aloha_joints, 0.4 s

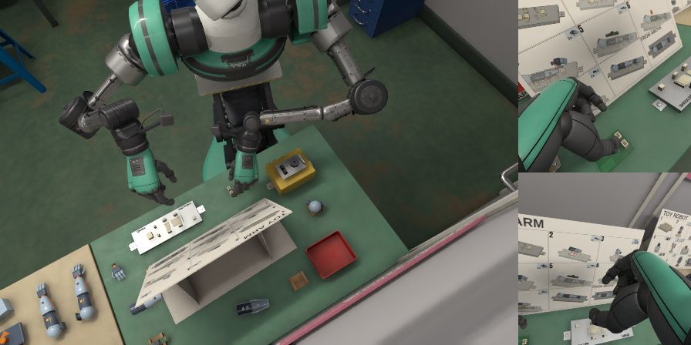R joints 37 58 -4 134 60 -98 59, 447 -239 295, 6 26 -96, 98 -21 0, 26, tips 15 18 124, 15 75 125, 6 43 74, -10 40 66, -21 39 60. L joints 69 27 -96 123 12 -74 110, 380 -102 74, 5 -42 -90, -100 5 -8, 27, tips 15 -18 124, 15 -76 125, 7 -44 74, -10 -40 66, -21 -39 59. Torso joints 227. Base. Camera 797 -52 1070, -40 4 -91, 22 97 -6
[1.207, 0.469, -1.674, 2.154, 0.208, -1.283, 1.926, 0.29, 0.015, -0.018, 0.124, 0.015, -0.076, 0.125, 0.007, -0.044, 0.074, -0.010, -0.040, 0.066, -0.021, -0.039, 0.059, 0.652, 1.011, -0.068, 2.342, 1.054, -1.712, 1.024, 0.27, 0.015, 0.018, 0.124, 0.015, 0.075, 0.125, 0.006, 0.043, 0.074, -0.010, 0.040, 0.066, -0.021, 0.039, 0.060, 0.227, 0.000, 0.000, 0.000]

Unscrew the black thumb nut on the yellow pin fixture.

[1.437, 0.471, -1.652, 2.122, 0.578, -1.175, 1.449, 0.29, 0.015, -0.018, 0.124, 0.015, -0.076, 0.125, 0.007, -0.044, 0.074, -0.010, -0.040, 0.065, -0.021, -0.039, 0.059, 0.651, 1.012, -0.067, 2.342, 1.054, -1.711, 1.024, 0.27, 0.015, 0.019, 0.125, 0.015, 0.076, 0.125, 0.006, 0.044, 0.074, -0.010, 0.041, 0.066, -0.021, 0.039, 0.059, 0.227, 0.000, 0.000, 0.000]
